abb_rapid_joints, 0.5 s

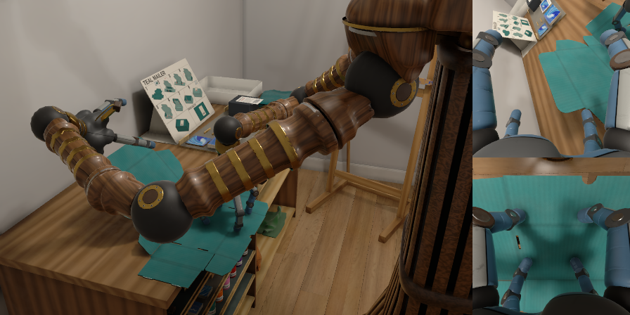R joints 42 51 -102 116 49 -97 31, 502 -46 21, 1 0 -100, 71 71 1, 120, tips 0 -70 179, 70 0 179, 0 70 179, -70 0 179. L joints 43 63 -73 79 112 -69 26, 792 78 278, 4 -87 -50, -100 -5 1, 195, tips 0 110 179, 110 0 179, 0 -110 179, -111 0 179. Torso joints 346. Base. Camera 41 1087 803, 32 -84 -43, -94 -35 0
T_ROB_R: MoveAbsJ [41.8,51.4,-102.2,116.3,49.4,-97.1,31.1], vmax, fine, tool0;
T_ROB_R: g_MoveTo 119.7;
T_ROB_R: Set_thumb [0.0,-69.8,178.9];
T_ROB_R: Set_index [70.0,0.3,179.3];
T_ROB_R: Set_middle [0.1,69.5,179.0];
T_ROB_R: Set_ring [-69.7,-0.1,178.9];
T_ROB_L: MoveAbsJ [43.4,63.0,-72.8,79.3,112.1,-68.9,26.2], vmax, fine, tool0;
T_ROB_L: g_MoveTo 195.4;
T_ROB_L: Set_thumb [0.0,109.9,178.8];
T_ROB_L: Set_index [109.8,0.0,178.8];
T_ROB_L: Set_middle [0.0,-109.7,178.8];
T_ROB_L: Set_ring [-110.5,0.2,178.8];
Set_torso [346.1];
Set_base [0.0,0.0,0.0];

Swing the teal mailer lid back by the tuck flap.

T_ROB_R: MoveAbsJ [41.9,51.2,-102.5,115.3,49.9,-96.5,30.0], vmax, fine, tool0;
T_ROB_R: g_MoveTo 119.4;
T_ROB_R: Set_thumb [0.0,-69.5,179.0];
T_ROB_R: Set_index [68.0,-3.7,179.3];
T_ROB_R: Set_middle [-0.9,69.6,179.7];
T_ROB_R: Set_ring [-70.0,1.7,180.3];
T_ROB_L: MoveAbsJ [56.3,55.9,-78.6,87.2,99.9,-54.1,36.2], vmax, fine, tool0;
T_ROB_L: Set_ring [-109.8,0.2,179.1];
Set_torso [345.3];
